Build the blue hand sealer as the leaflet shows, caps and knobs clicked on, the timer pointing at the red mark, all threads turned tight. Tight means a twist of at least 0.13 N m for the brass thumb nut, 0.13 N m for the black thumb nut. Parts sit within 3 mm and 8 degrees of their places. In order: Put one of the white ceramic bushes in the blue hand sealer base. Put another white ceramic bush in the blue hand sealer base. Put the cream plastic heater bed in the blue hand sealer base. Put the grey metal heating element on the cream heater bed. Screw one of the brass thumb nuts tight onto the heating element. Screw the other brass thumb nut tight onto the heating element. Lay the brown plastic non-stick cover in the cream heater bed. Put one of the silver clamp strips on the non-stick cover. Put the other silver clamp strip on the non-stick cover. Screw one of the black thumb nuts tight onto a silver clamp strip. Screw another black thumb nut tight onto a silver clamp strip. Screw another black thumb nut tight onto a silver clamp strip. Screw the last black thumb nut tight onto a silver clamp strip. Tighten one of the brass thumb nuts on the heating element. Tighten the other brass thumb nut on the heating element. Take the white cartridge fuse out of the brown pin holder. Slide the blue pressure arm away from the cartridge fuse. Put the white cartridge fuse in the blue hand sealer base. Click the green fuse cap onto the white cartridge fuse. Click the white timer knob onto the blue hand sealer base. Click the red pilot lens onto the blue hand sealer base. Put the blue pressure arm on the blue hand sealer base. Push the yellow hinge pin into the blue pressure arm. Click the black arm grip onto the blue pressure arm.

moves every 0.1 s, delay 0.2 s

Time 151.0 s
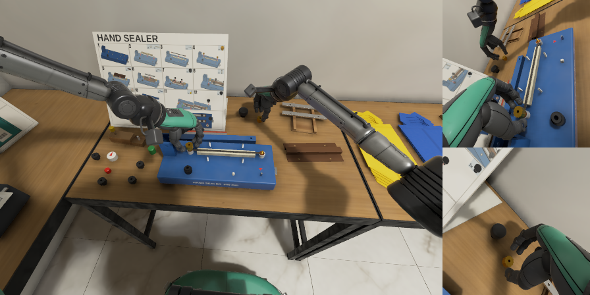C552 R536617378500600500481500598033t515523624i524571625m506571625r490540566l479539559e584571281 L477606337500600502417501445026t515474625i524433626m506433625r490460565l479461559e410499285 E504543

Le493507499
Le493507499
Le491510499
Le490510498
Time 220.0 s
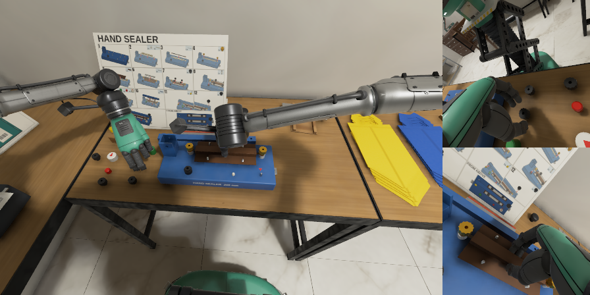C552 R504610335500600499510501599016t516531625i524562625m507563625r490543556l478542550e580532294 L437616331500600501451499587033t516478625i524429625m507430625r490460566l479461560e395542283 E504543

Rt500499500i500501500m500502500
Rm500501500
R500493500i500501500m500501500
R502486501t500496500i500504500m500504500
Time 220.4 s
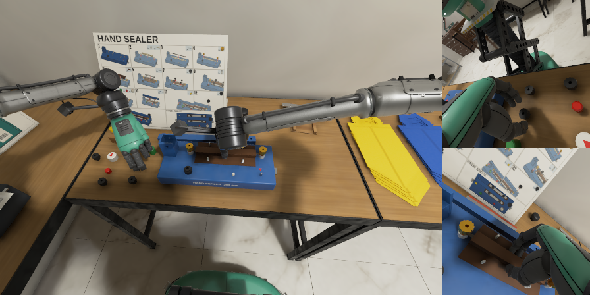C552 R504610335500600499510501599020t515529625i524563626m506564625r490543556l478542550e580532294 L437616331500600501451499587033t516478625i524429625m507430625r490460566l479461560e395542283 E504543

R509479507t500494500i500505500m500505500r500498504l500498504e509486496
R519476515500501500500t500496500m500503500r500499504l500499503
R531483524r500498507l501498506
R539493530500502500500l501499503
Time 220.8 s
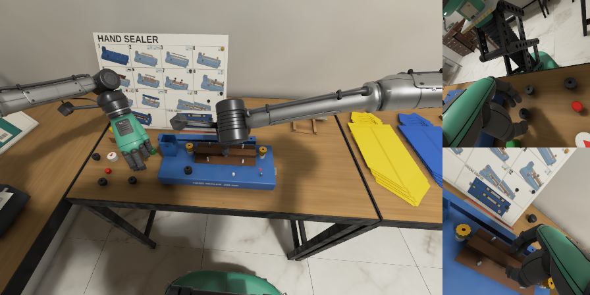C552 R506604337500600499510501599028t515525625i524568626m507569625r490542558l478540553e584528292 L437616331500600501451499587033t516478625i524429625m507430625r490460566l479461560e395542283 E504543

R543499534i499500500r500500504l500500502
R543500534501502500500r500500502l500500502e520499489
R543500534t500501500r500500502l501499502e515497491
R542499534500502500500l501499502e513500492
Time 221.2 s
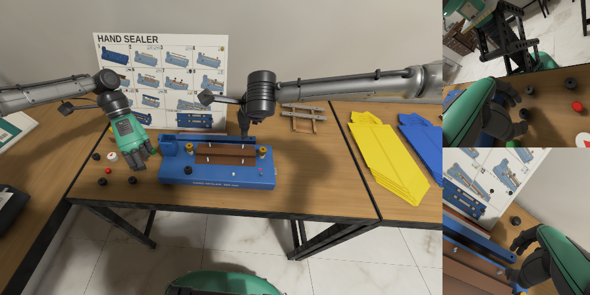C552 R522601349500600499512501599029t515524625i524569626m507569625r490541564l478540556e593528287 L437616331500600501451499587033t516478625i524429625m507430625r490460566l479461560e394542283 E504543

R542499534500502500500r500500501l500500502e511503493
R543500533501502500500r500500501e509503494
R543500534501502499500
R543500534
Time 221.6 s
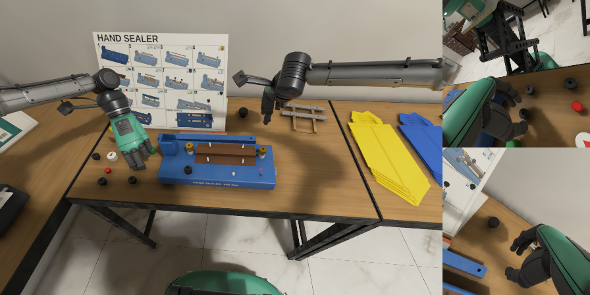C552 R542601365500600499515501599029t515525625i523569626m507569625r490540566l478539559e598528284 L437616331500600501451499587033t516478625i524429625m507430625r490460566l479461560e394542283 E504543

R542500534501502500500
R543499534
R543499534501502500500
R542501533501502500500
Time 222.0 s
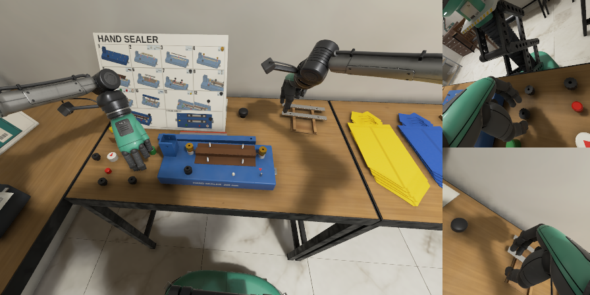C552 R558602377500600499518501598029t515525625i523569626m507569625r490540566l478539560e599531284 L437616331500600501451499587033t516478625i524429625m507430625r490460566l479461560e395542283 E504543

R541506532501502500500
R538513530
R525526521
R512536510500501499500e481520509
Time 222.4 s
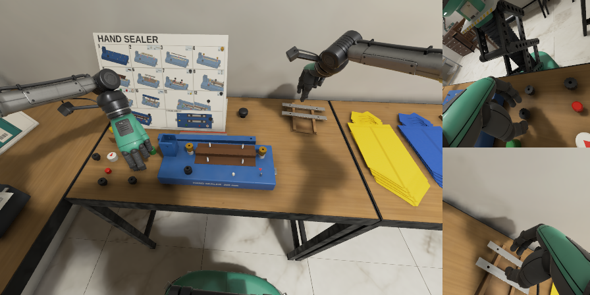C552 R575603391500600499520501598029t515525625i523569626m507569625r490540566l478539560e593537288 L437616331500600501451499587033t516478625i524429625m507430625r490460566l479461560e394542283 E504543

R503533503e486515504
R500521501
R499509500501500500500
hold
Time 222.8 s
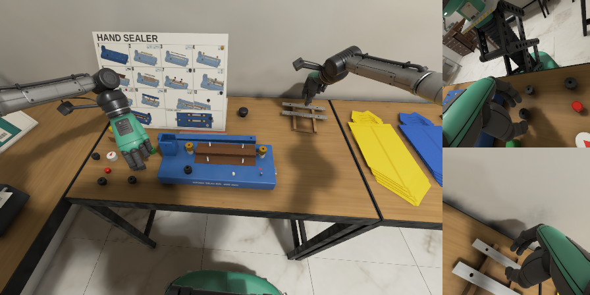C552 R580615395500600499521501598028t515525625i523569626m507569625r490540566l478539560e586543290 L437616330500600501451499587033t516478625i524429625m507430625r490460566l479461560e394542283 E504543

hold
hold
hold
hold
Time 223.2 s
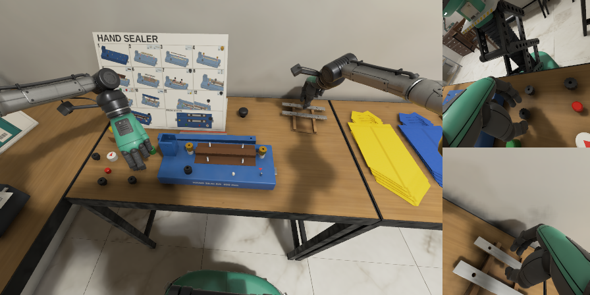C552 R580617395501600500521500598028t515525625i523569626m507569625r490540566l478539560e586544290 L437616330500600501451499587033t516478625i524429625m507430625r490460566l479461560e394542283 E504543

hold
R499499500
hold
R500499500
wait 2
R500501499
R500504499
R500506499
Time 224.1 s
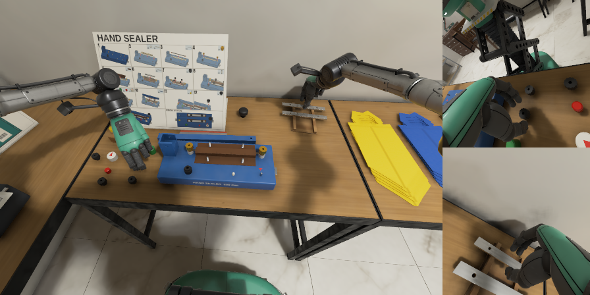C552 R580617395500600500521500598028t515525625i523569626m507569625r490540566l478539560e586544290 L437616330500600501451499587033t516478625i524429625m507430625r490460566l479461560e394542283 E504543

R500507500t500504500i500497500m500498500
R500506500t500506500i500494500m500496500
R500505500m500496500
R500502500t499505500i500494500m500495500
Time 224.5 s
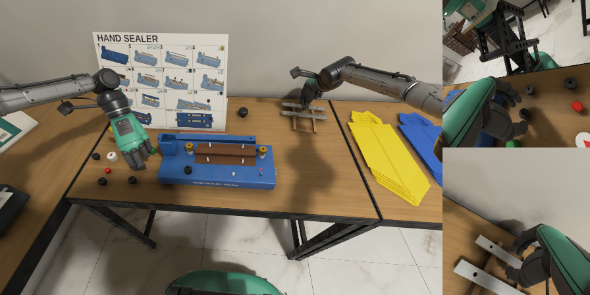C552 R580620395500600499520500598023t516528625i523566626m506567625r490540566l478539560e585546291 L437616330500600501451499587033t516478625i524429625m507430625r490460566l479461560e394542283 E504543

Rt499505500i500494500m500495500
Rt500503500i500496500m500495500
Rt500502499m499500500
Rt501508497i499496498m500498499r500500499l501500499
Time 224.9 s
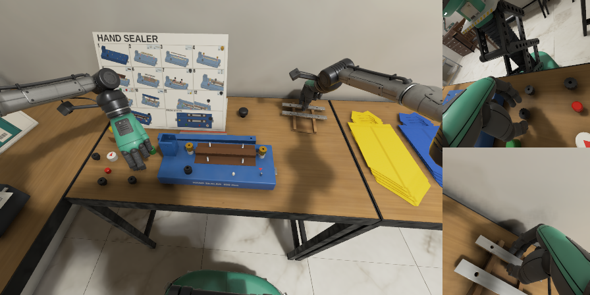C552 R580620395500600500521500598015t515531625i524561626m507562626r490540566l478539560e585546291 L437616330500600501451499587033t516478625i524429625m507430625r490460566l479461560e394542283 E504543

Rt501514496i499493498m500496498r500500497l501500497
R500498499t502517495i499492497m500494497
R500496499t502515495r500500497l501500497
R501493500i498491497m499493497r500500497l501501497
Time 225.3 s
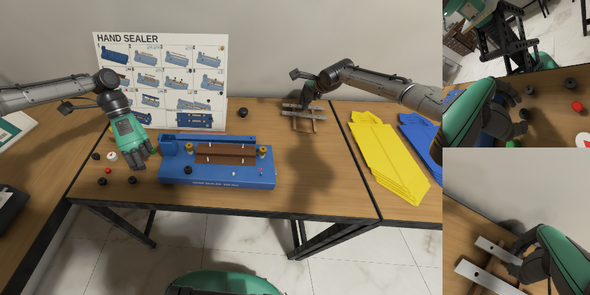C552 R580620395501600499521500598013t515533624i524561626m507562625r490540564l479539557e585546291 L437616330500600501451499587033t516478625i524429625m507430625r490460566l479461560e394542283 E504543

R500490500
R500489500r500500497l500500498
R500490500l500500498
Ri499491497r500501497l500500498
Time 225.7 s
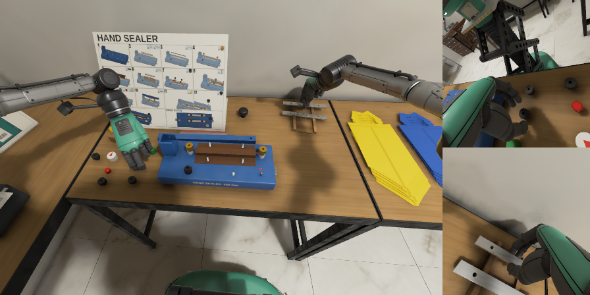C552 R580617395500600500521500598013t515533624i523561626m506562625r490540560l479540554e587544290 L437616330500600501451499587033t516478625i524429625m507430625r490460566l479461560e394542283 E504543

R500497500
Rr500501498l500501498
hold
R499499499
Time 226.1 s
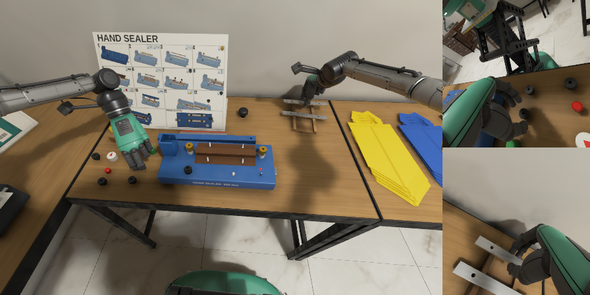C552 R580615395500600500521500598013t515533624i524560626m506562625r490541557l478541551e587544290 L437616330500600501451499587033t516478625i524429625m507430625r490460566l479461560e394542283 E504543

R494498495r499501499l500501499
R487496490499500501500
R474494482497499501500
R463492474495499501500e511483496
R456490470495498501500e509481496
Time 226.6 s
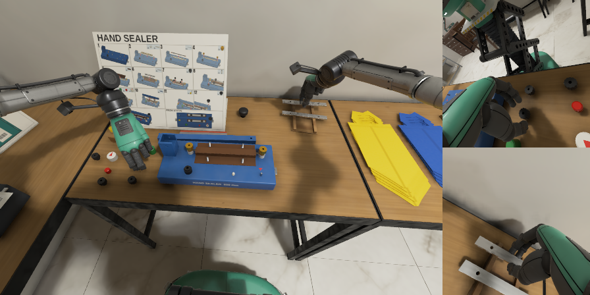C552 R577615392500600499521501598013t515533624i524560626m506562625r490542556l478542551e591541289 L437616330500600501451499587033t516478625i524429625m507430625r490460566l479461560e394542283 E504543

R455490468494499501500e506483497
R453489467494499501500e502486499
R453490467494498501500e499489501
R452489468494498502500e496489502
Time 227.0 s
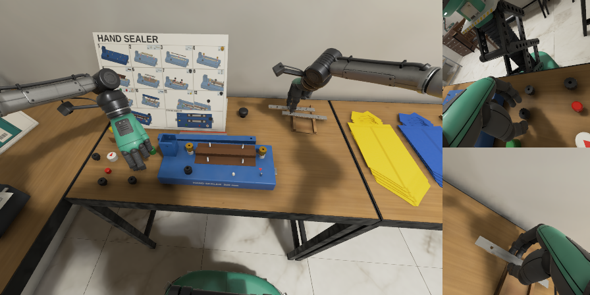C552 R556610378499600491519509598013t515533624i524560626m506562625r490542556l478542551e593534288 L437616330500600501451499587033t516478625i524429625m507430625r490460566l479461560e394542283 E504543

R452490467493498502500e492491504
R452490467494498501500e490492505
R452489467494498501500e488493506
R453491467494498501500e485493507
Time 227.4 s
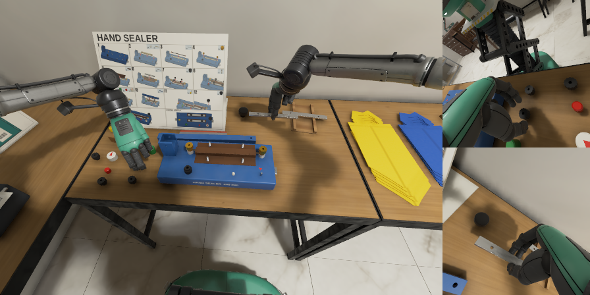C552 R539607366497599484516516597013t515533624i524560626m506562625r490542556l478542551e591530289 L437616330500600501451499587033t516478625i524429625m507430625r490460566l479461560e394542283 E504543

R453490468494498501500e482493508
R453490468494499501500e480494508
R455492469494499501500e479495508
R462500474495499501500
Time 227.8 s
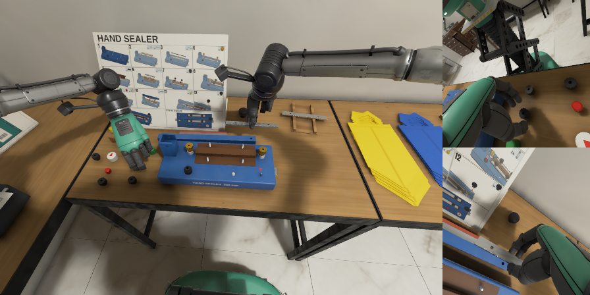C552 R519603352497597477513524596013t515533624i524560626m506562625r490542556l478542551e584527292 L437616331500600501451499587033t516478625i524429625m507430625r490460566l479461560e394542283 E504543

R472511480496499500500
R484516489
R495514496
R500508500
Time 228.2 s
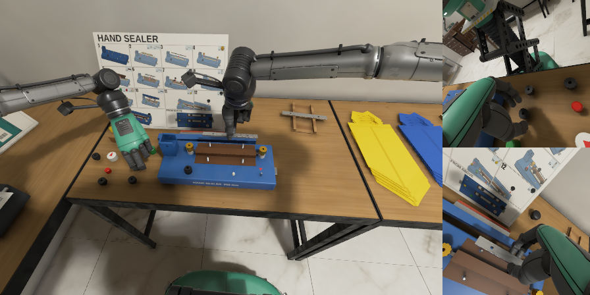C552 R505604342496595470512530595013t515533624i524560626m506562625r490542556l478542551e577528295 L437616330500600501451499587033t516478625i524429625m507430625r490460566l479461560e395542283 E504543

R501503500
hold
hold
R500500500499500500500
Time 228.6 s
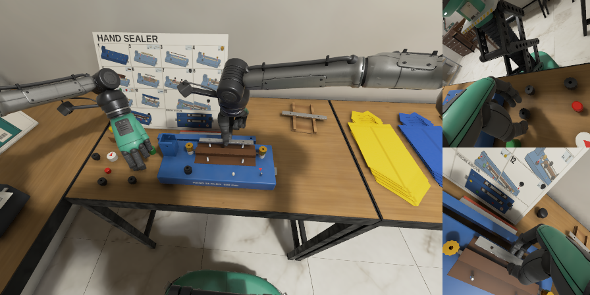C552 R504607342496595470512530595013t515533624i524560626m506562625r490542556l478542551e577530295 L437616330500600501451499587033t516478625i524429625m507430625r490460566l479461560e394542283 E504543

R501500499
R500502499
R500503499
R500504500
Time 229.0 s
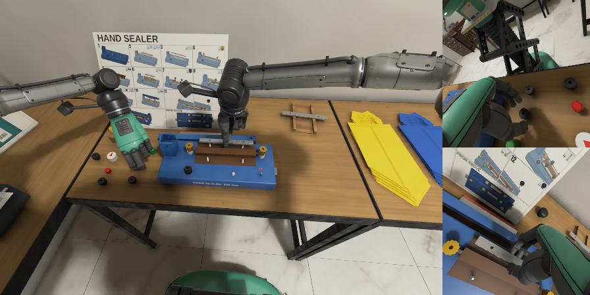C552 R505608342496595469512531594013t515533624i524560626m506562625r490542556l478542551e577530295 L437616330500600501451499587033t516478625i524429625m507430625r490460566l479461560e394542283 E504543

R500503500
hold
hold
hold
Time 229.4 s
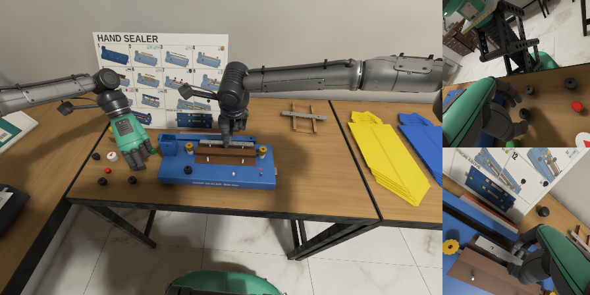C552 R504609342496595469512531594013t515533624i524560626m506562625r490542556l478542551e576531295 L437616330500600501451499587033t516478625i524429625m507430625r490460566l479461560e394542283 E504543

hold
Rt501507499i499495499m500497499
Rt499500500i500499500m500499500
Rt500499500i500501500m500501500
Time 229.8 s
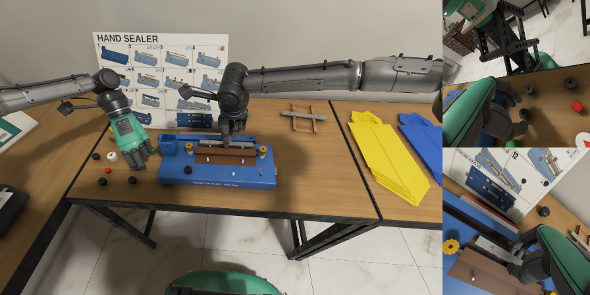C552 R504609342496595469512531594014t515532625i524561626m506562625r490542556l478542551e576531295 L437616330500600501451499587033t516478625i524429625m507430625r490460566l479461560e394542283 E504543

Rt500499500i500502500m500502500
Rt500499500i500502500m500503500
R500498499t500501500i500499500m500499500
R501492500t500496500i500505500m500505500r500500503l500499503
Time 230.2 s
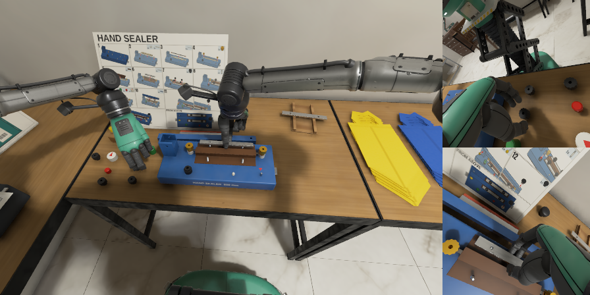C552 R504609342496595469512531594018t514531625i524563626m506564625r490542556l478542551e576531295 L437616330500600501451499587033t516478625i524429625m507430625r490460566l479461560e394542283 E504543

R504485502t501494500i500506500r500499504
R516480509501500499500i500506499r501497505l501498506
R530480516503501499500r500499505l501499503e520488492
R542487522505502499500r500500504e525491490
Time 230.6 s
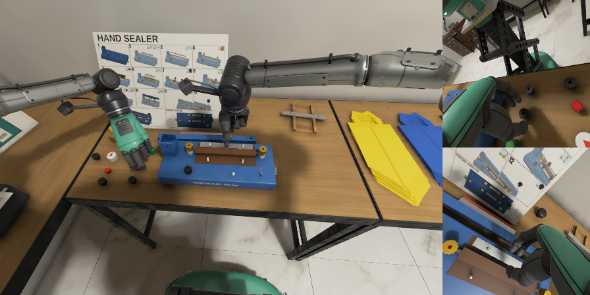C552 R507604343497595470512530595027t515526625i524568626m506569625r490541560l478540554e579529294 L437616330500600501451499587033t516478625i524429625m507430625r490460566l479461560e395542283 E504543

R548495526506502500500r500501503l500500502e528497488
R551499528506501499500r500500502e526500488
R552499528507501499500r500500502e524501488
R551499528507502499500l500500502e522502488
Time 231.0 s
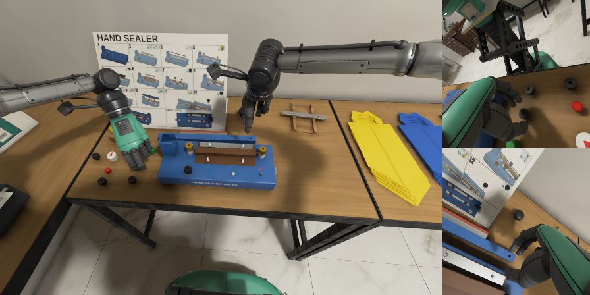C552 R526601354497597477515523596029t515525625i524569625m506569625r490540565l478539557e589526289 L437616330500600501451499587033t516478625i524429625m507430625r490460566l479461560e394542283 E504543

R551500528507502499500e519503489
R551500528506502499500e516504490
R551499528507502499500e515504490
R550499528507502499500l501500500e512505492
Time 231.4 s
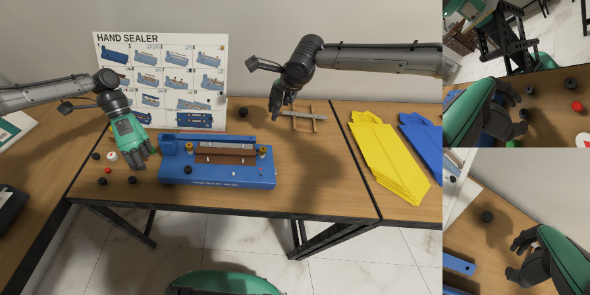C552 R547601366498599486517514598029t515525625i524569625m506569625r490540566l478539559e598527285 L437616330500600501451499587033t516478625i524429625m507430625r490460566l479461560e394542283 E504543

R550500527507502499500e509507495
R550503527506502498500e506508496
R547510526506502498500e503510497
R533525518505501499500e498516503
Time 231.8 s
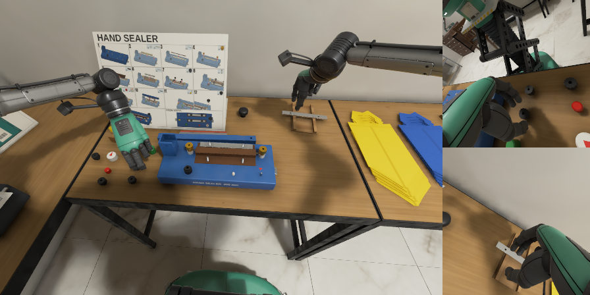C552 R568601378499600495520505598029t515525625i524569625m506569625r490540566l479540559e602530282 L437616330500600501451499587033t516478625i524429625m507430625r490460566l479461560e394542283 E504543

R518538510e494519505
R506536504
R501524501
R498511500
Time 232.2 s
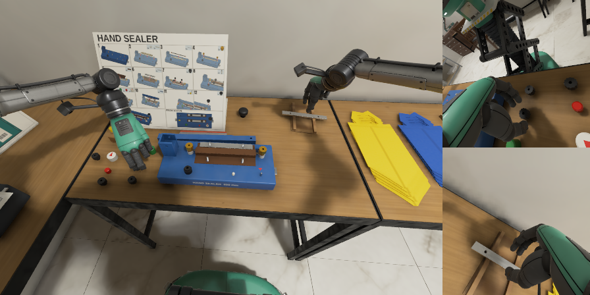C552 R578614383500600499521501598029t515525625i524569625m506569625r490540566l479540559e600537283 L437616330500600501451499587033t516478625i524429625m507430625r490460566l479461560e394542283 E504543

R499503499
hold
hold
R500502499
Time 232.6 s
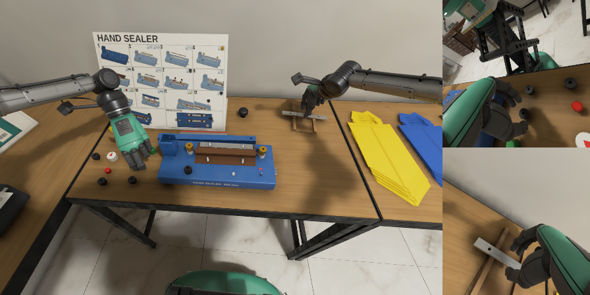C552 R578617383500600500521500598029t515525625i524569625m506569625r490540566l479540559e599538284 L437616330500600501451499587033t516478625i524429625m507430625r490460566l479461560e394542283 E504543

R500504499
R500507498
R500508499t500504500i500498500m500497500
R500507500t500506500i500496500m500495500
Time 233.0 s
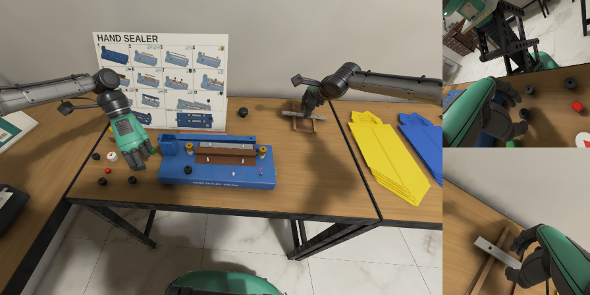C552 R578619383500600500521500598029t515525625i524569625m506569625r490540566l479540559e599539284 L437616330500600501451499587033t516478625i524429625m507430625r490460566l479461560e394542283 E504543

R500504500
R499502500501500500500t500505500i500496500m500495500
Rt500505500i500496500m500495500
Rt500505500i500496500m500495500
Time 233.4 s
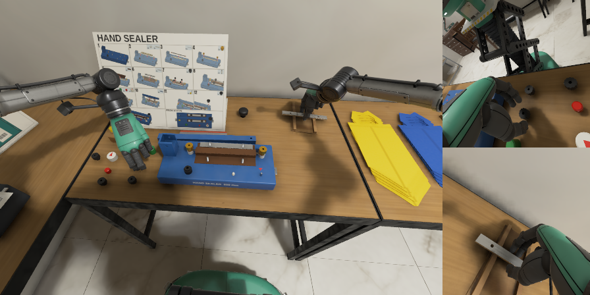C552 R578621383500600500521500598018t515531625i524565625m506564625r490540566l479540559e599540284 L437616330500600501451499587033t516478625i524429625m507430625r490460566l479461560e394542283 E504543

Rt500500499i500496501m501500500
Rt500504499i500499500m500498499
Rt500510497i499497499m500495498r500500498l500500499
R500498500t501516495i499495497m499493497r500500497l500500497
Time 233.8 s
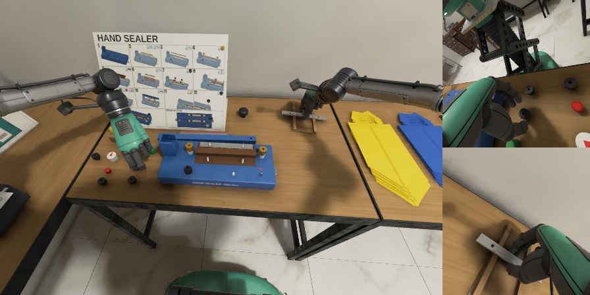C552 R578621383500600500521500598015t515532625i524562626m506562626r490540566l479539559e599540284 L437616330500600501451499587033t516478625i524429625m507430625r490460566l479461560e394542283 E504543

R500496500t501516495i499494498m499492497
R500492500r500500497l501500498
R500490499i499493498r500500497l501501498
R500489500l501501498
